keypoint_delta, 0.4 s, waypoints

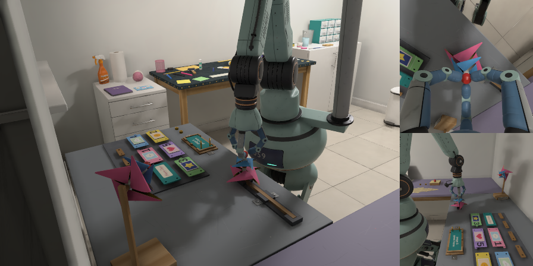R 115 424 772, 0 100 -1, 63 -1 -78, 19, tips 0 -17 132, 15 8 132, -15 8 132. Base. Camera 1301, -2 41 91, 100 4 0

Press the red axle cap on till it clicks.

R500487500494501507506501492t500495500i504502500m496503500 B500500500
